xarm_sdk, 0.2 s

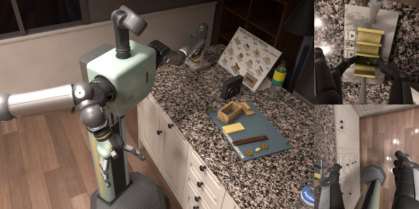R 379 -384 340, 43 8 -90, -38 -89 -26, 126, tips 0 -75 145, 23 74 147, 0 74 147, -23 74 147. L -50 888 67, -18 5 -98, 33 94 -1, 45, tips 0 33 145, 23 -99 133, 0 -30 147, -23 -96 135. Base. Camera 866 -866 1187, -45 63 -63, 81 59 1
right.set_servo_cartesian([379.0, -384.4, 340.1, -163.8, -20.3, -29.2])
right.set_gripper_position(850)
right.move_thumb(0.0, -75.3, 145.1)
right.move_index(23.0, 73.7, 146.7)
right.move_middle(0.0, 73.7, 146.7)
right.move_ring(-23.0, 73.7, 146.7)
left.set_servo_cartesian([-50.2, 888.1, 66.9, -179.6, -10.6, 160.8])
left.set_gripper_position(303)
left.move_thumb(0.0, 32.6, 145.1)
left.move_index(23.0, -98.9, 132.5)
left.move_middle(0.0, -30.1, 146.8)
left.move_ring(-23.0, -95.5, 134.5)
base.move(0.0, 0.0, 0.0)

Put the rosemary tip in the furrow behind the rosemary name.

right.set_servo_cartesian([379.1, -384.5, 340.1, -163.7, -20.2, -29.2])
left.set_servo_cartesian([-50.1, 888.1, 61.8, -179.6, -10.6, 160.8])
left.set_gripper_position(204)
left.move_thumb(0.0, 29.9, 145.2)
left.move_index(23.0, -98.8, 132.9)
left.move_middle(0.0, -26.8, 146.1)
left.move_ring(-23.0, -95.6, 134.5)
base.move(0.0, 0.1, 0.0)
